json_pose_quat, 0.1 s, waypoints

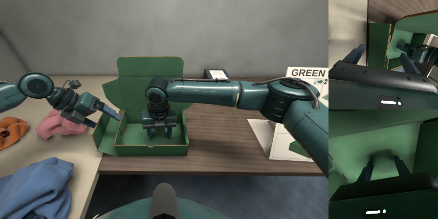R 438 17 15, 1 0 -100, 8 -100 0, 60. L 442 201 89, 17 -54 -83, -10 -84 53, 100. Base. Head 0 42. Camera 111 0 444, 74 0 -67, 0 -100 0
{"right": {"position": [0.438, 0.017, 0.015], "rotation": [0.000, 0.999, 0.042, 0.004], "gripper": 0.060}, "left": {"position": [0.442, 0.201, 0.089], "rotation": [0.278, 0.956, -0.023, 0.096], "gripper": 0.100}, "base": [0.000, 0.000, 0.000], "head": [0.000, 0.733]}

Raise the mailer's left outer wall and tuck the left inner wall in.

{"right": {"position": [0.438, 0.017, 0.003], "rotation": [-0.001, 0.999, 0.047, -0.001]}, "left": {"position": [0.443, 0.205, 0.084], "rotation": [0.292, 0.952, -0.021, 0.094]}, "head": [0.002, 0.731]}
